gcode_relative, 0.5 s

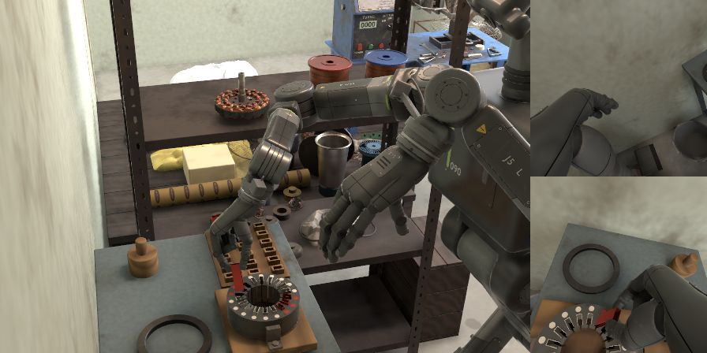R 499 -139 126, -5 37 -93, 91 -36 -19, 5, tips 15 33 124, 16 60 125, 7 45 63, -10 43 56, -22 42 51. L 424 239 431, 0 0 -100, -100 0 0, 96, tips 15 12 123, 21 -106 124, 4 -106 125, -13 -107 122, -28 -104 102. Camera 806 901 964, -29 -81 -50, -94 34 0

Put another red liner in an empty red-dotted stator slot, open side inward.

T1 G91 G1 X0.3 Y-0.2 Z-7.9 A1.5 B-0.3 C0.5 S0.0
